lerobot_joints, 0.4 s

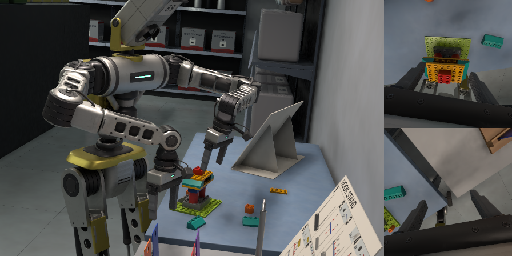R joints 83 52 -102 108 -100 74 53, 409 -223 103, 0 0 -100, 9 -100 0, 88. L joints 79 31 -87 106 -88 92 78, 360 81 164, -22 -2 -98, 5 -100 0, 88. Torso joints 467. Base. Camera 1258 -1304 675, -56 79 -23, 80 59 7
{"right_j1.pos": 82.9, "right_j2.pos": 52.5, "right_j3.pos": -102.3, "right_j4.pos": 108.3, "right_j5.pos": -99.9, "right_j6.pos": 74.4, "right_j7.pos": 52.7, "right_grip.pos": 80, "left_j1.pos": 79.0, "left_j2.pos": 30.7, "left_j3.pos": -87.0, "left_j4.pos": 105.9, "left_j5.pos": -87.6, "left_j6.pos": 92.4, "left_j7.pos": 78.3, "left_grip.pos": 80, "t1.pos": 467.1, "forward.pos": 0.0, "left.pos": 0.0, "turn_left.pos": 0.0}

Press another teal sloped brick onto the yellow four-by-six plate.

{"right_j1.pos": 82.9, "right_j2.pos": 52.4, "right_j3.pos": -102.3, "right_j4.pos": 108.3, "right_j5.pos": -99.9, "right_j6.pos": 74.4, "right_j7.pos": 52.7, "right_grip.pos": 80, "left_j1.pos": 78.2, "left_j2.pos": 24.7, "left_j3.pos": -90.7, "left_j4.pos": 90.1, "left_j5.pos": -96.5, "left_j6.pos": 89.2, "left_j7.pos": 41.4, "left_grip.pos": 80, "t1.pos": 467.1, "forward.pos": -0.2, "left.pos": 0.0, "turn_left.pos": 0.0}
